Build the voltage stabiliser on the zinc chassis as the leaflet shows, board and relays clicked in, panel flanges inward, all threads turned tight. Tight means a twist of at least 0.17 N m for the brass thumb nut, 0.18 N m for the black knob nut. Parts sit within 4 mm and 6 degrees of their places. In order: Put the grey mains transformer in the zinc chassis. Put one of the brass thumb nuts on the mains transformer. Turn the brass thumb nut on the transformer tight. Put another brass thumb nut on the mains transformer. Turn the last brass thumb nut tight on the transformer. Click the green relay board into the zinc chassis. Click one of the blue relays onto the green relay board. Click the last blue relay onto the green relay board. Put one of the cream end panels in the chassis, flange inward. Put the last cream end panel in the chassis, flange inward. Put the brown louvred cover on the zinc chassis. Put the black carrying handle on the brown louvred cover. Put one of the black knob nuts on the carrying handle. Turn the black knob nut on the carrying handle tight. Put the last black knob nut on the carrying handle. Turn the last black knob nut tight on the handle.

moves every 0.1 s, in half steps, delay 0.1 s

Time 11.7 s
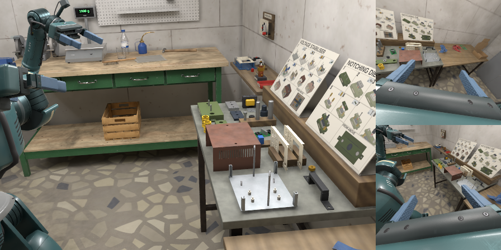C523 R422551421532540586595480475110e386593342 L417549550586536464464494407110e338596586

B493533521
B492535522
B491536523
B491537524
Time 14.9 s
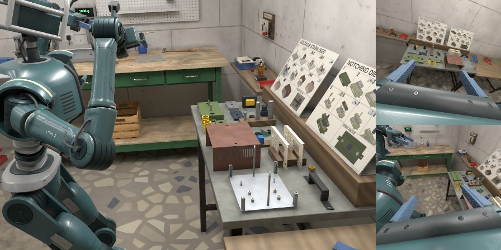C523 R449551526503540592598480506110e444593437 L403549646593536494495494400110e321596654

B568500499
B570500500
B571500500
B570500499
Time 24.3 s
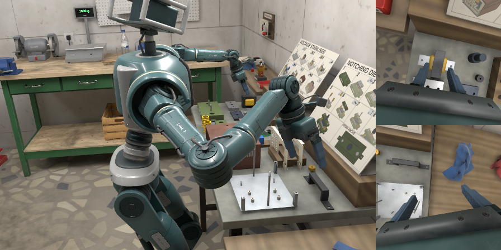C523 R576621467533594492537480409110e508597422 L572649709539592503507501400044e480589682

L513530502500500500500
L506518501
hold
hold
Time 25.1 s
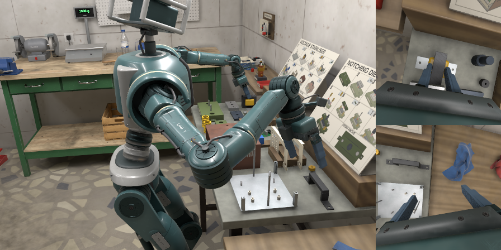C523 R576621467533594492537480409110e508597422 L574655710539592503508500400028e484591681

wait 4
L500488500
L500472500
L502436501
L503398499
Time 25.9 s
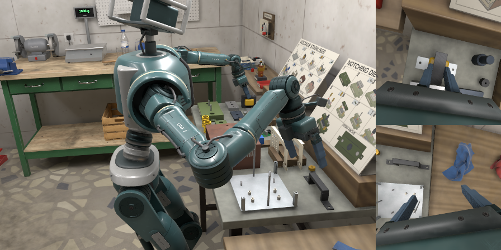C523 R576621467533594492537479409110e508597422 L574655710537593503507500400028e484591681

L498368495
L498366486502502496500
L496380464502508496500
L493402438499514497500
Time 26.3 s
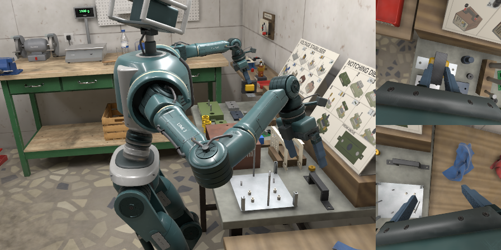C523 R576621467533594492537479409110e508597422 L574635709537593503508500400028e482587682

L490430410499520497500
L488456386499526497500
L486478374501530498500
L485488371501530498500
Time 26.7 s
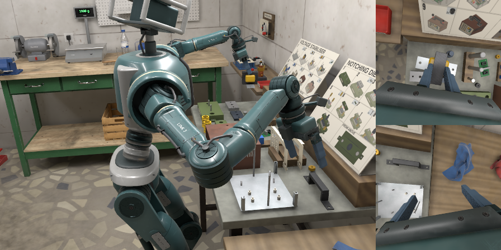C523 R576621467533594492537479409110e508597422 L572618691538593497493500400028e479584682

L485494371498530499500
L485492371498530499500e500496500
L485490371499528497500e510496498
L483492370499528497500e519496498
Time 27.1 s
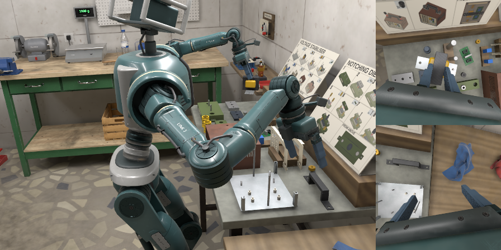C523 R576621467533594492537480409110e508597422 L569617664536593489471500404028e477584683

Re499498497 L484492373498530499500e530498495
L486490374498530499500e539496493
Re500508500 L484490373499530497500
L483490370499530497500
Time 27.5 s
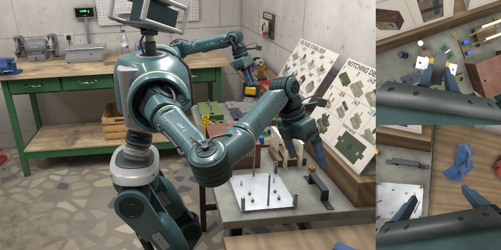C523 R576622467533594492537479409110e507596422 L567617640534593482454500411028e484584681

L483492375498528499500
L485492376498528499500
L483492375501528498500
L483492375501530498500e586494454
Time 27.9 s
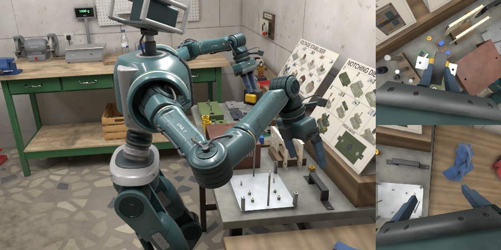C523 R576621467533594492537480409110e508597422 L563617609529592474434500425028e498584677

L484492377498530499500e582492450
L484492377498528499500e582488441
L484492377498528499500e584494428
L484492377498528499500e580492417
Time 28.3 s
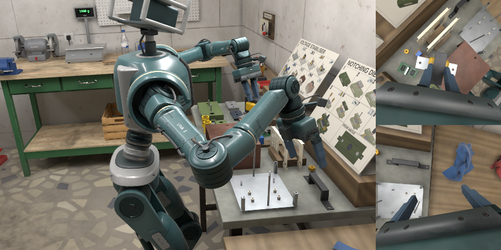C523 R576621467533594492537479409110e508597422 L560617581523592469419500441028e517583665

L484492377498528499500e572490416
L484492377498530499500e567490404
L484490377498530499500e559494402
L483492379498528499500e550492393
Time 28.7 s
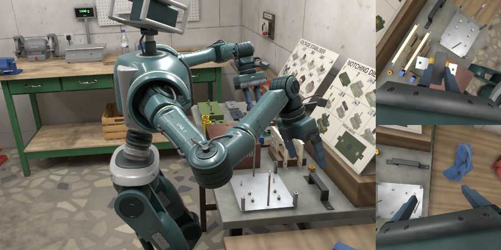C523 R576621467533594492537479409110e508597422 L557617554515592464408500460028e533581646

L483492379498528499500e541492393
L485492380498528499500e531494395
L486500394498524499500e521500401
L489508416498520499500e511502420
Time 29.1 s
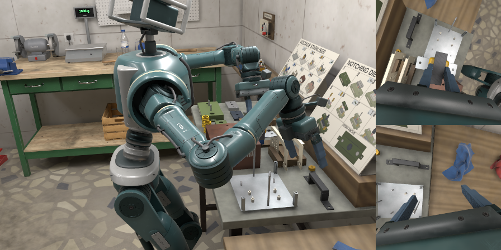C523 R576621467533594492537480409110e508597422 L553617527507592462402500481028e543580622

L495510448498512499500
L498508477498506499500
L501502494
hold
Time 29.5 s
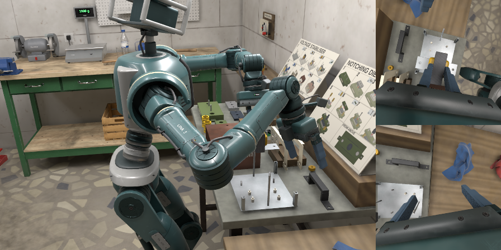C523 R576621467533594492537480409110e508597422 L551620514504592461400500491028e545581609

hold
hold
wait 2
L500498500497500501500
L502508496
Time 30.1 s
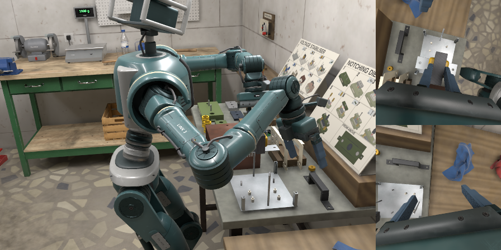C523 R576621467533594492537480409110e508597422 L551621514504592461400500491028e545582609

L503522495
L503534495
L502542496497498501500
L498548499
